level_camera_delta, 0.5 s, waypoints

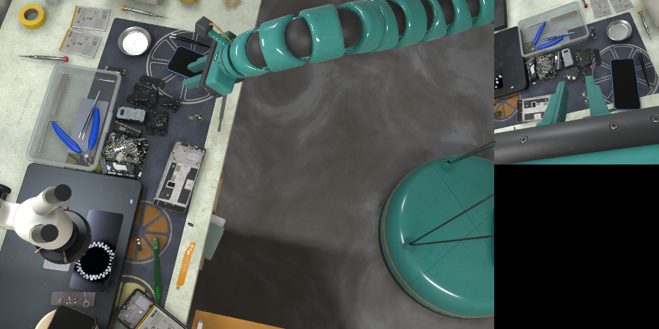R -98 956 523, -65 74 16, 24 0 97, 27. Camera 1913, 1 94 33, 100 -1 0

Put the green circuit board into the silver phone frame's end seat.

R500629500
